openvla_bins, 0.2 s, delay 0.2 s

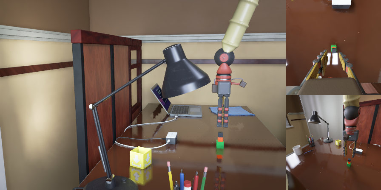R 348 114 1158, 1 98 17, 19 -17 97, 42. Camera 1187, -1 -99 -17

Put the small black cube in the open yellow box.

127 141 132 126 126 128 82
